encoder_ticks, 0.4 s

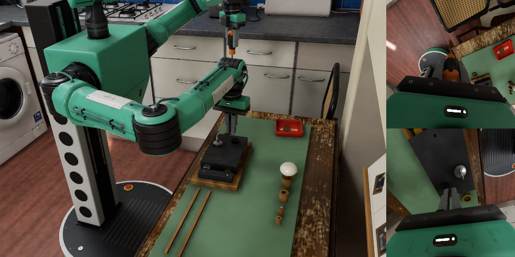R joints 93 23 -89 105 93 -91 0, 524 -24 858, 0 0 -100, -99 15 0, 7. L joints 129 73 -101 121 114 -106 104, 422 368 1022, 1 -1 -100, 81 -59 1, 31. Torso joints 475. Base. Camera 786 -1013 1469, -32 80 -51, 94 35 -5
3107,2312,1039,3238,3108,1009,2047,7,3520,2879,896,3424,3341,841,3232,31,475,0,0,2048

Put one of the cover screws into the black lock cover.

3098,2276,1028,3253,3094,1025,2122,0,3522,2877,897,3422,3343,840,3233,0,474,0,0,2048
